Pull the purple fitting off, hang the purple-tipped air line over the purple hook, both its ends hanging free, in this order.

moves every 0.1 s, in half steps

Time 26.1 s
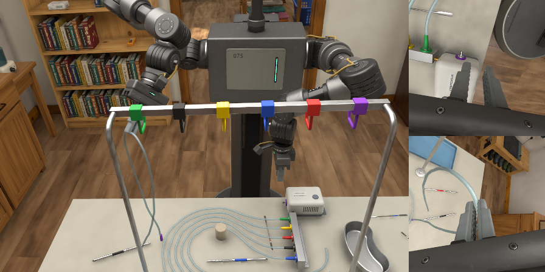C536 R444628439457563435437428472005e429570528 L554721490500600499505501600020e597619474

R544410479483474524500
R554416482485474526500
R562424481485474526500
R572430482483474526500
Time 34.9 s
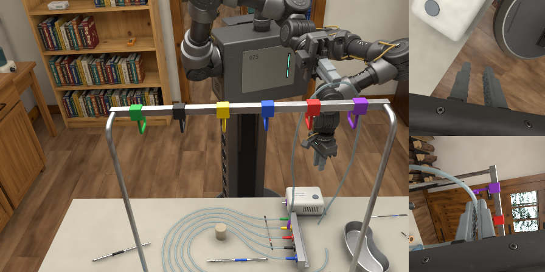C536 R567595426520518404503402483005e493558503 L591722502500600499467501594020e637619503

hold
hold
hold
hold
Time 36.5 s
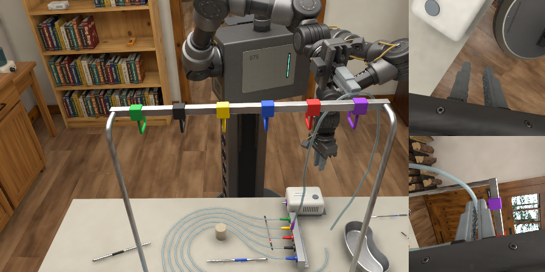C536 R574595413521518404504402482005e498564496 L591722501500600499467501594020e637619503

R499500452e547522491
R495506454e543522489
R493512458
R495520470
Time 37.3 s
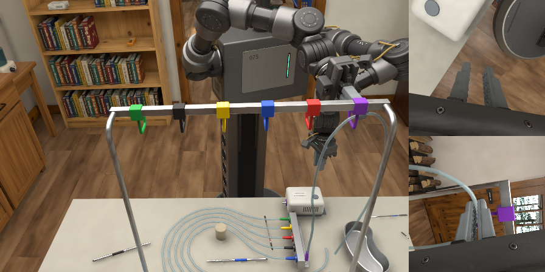C536 R574600401521518404504402483005e499570490 L591721502500600499467501594020e637619503

hold
hold
hold
hold
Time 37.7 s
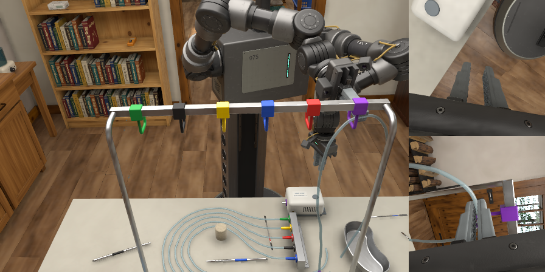C536 R574601401521518404504402483005e499570490 L591722502500600499467501594020e637619503

hold
R494500499
hold
hold
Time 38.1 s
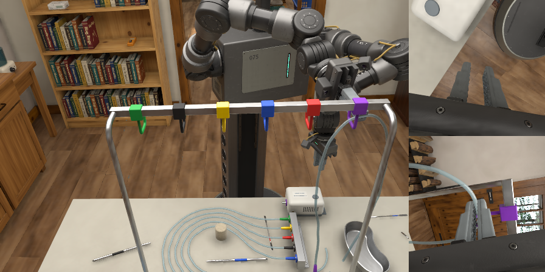C536 R574601401521518404504402483005e499570490 L591722502500600499467501594020e637619503

hold
hold
hold
hold
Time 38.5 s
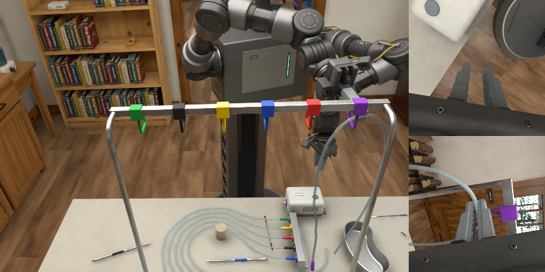C536 R574601401521518404504402483005e499570490 L591722502500600499467501594020e637619503

hold
hold
hold
hold
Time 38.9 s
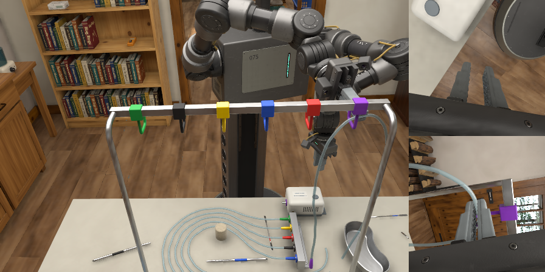C536 R574601401521518404504402483005e499570490 L591722502500600499467501594020e637619503

hold
hold
hold
hold
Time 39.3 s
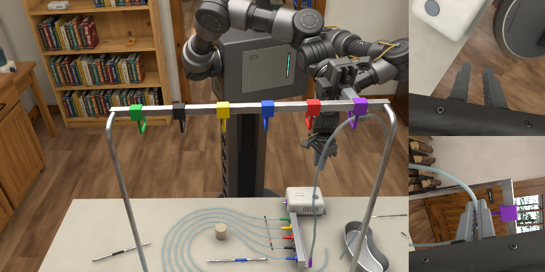C536 R574601401521518404504402483005e499570490 L591722502500600499467501594020e637619503

hold
hold
hold
hold
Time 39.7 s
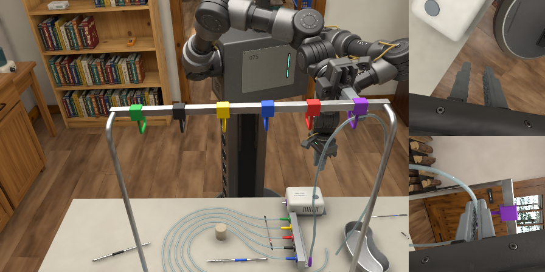C536 R574601401521518404504402483005e499570490 L591722502500600499467501594020e637619503

hold
hold
hold
hold
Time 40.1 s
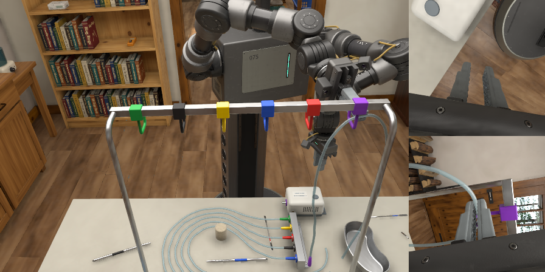C536 R574601401521518404504402483005e499570490 L591722502500600499467501594020e637619503

hold
hold
hold
hold
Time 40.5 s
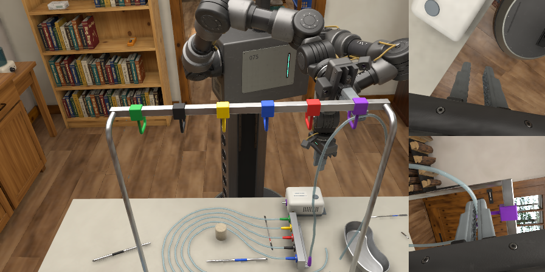C536 R574601401521518404504402483005e499570490 L591722502500600499467501594020e637619503

hold
hold
hold
hold
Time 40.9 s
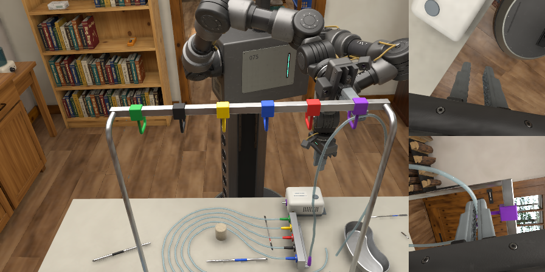C536 R574601401521518404504402483005e499570490 L591722502500600499467501594020e637619503

hold
hold
hold
hold
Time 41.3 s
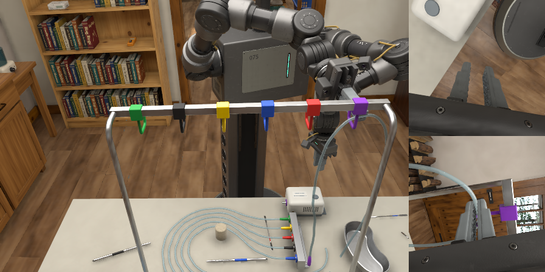C536 R574601401521518404504402483005e499570490 L591722502500600499467501594020e637619503

hold
hold
hold
hold
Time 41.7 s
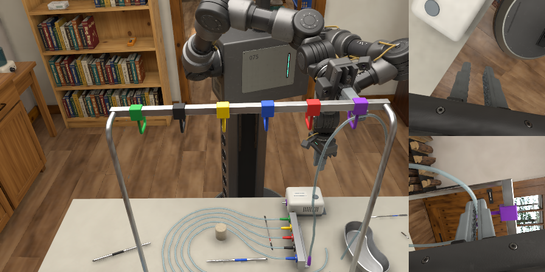C536 R574601401521518404504402483005e499570490 L591722502500600499467501594020e637619503

hold
hold
hold
hold
